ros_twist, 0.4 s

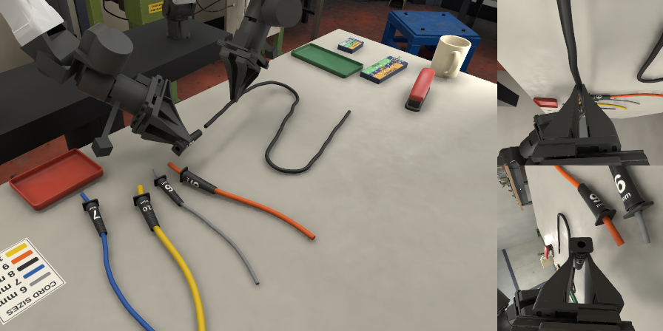R 489 -116 60, 65 58 -50, -53 -13 -84, 16. L 467 64 66, 4 -61 -79, 98 18 -9, 7. Camera 914 -521 497, -43 63 -64, 79 61 6

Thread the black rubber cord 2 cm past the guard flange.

right_twist: {linear: {x: 0.004, y: 0.010, z: 0.011}, angular: {x: -0.01, y: 0.00, z: 0.00}}
right_gripper: {position: 0.006}
left_twist: {linear: {x: 0.000, y: 0.000, z: 0.000}, angular: {x: 0.00, y: 0.00, z: 0.00}}
left_gripper: {position: 0.000}
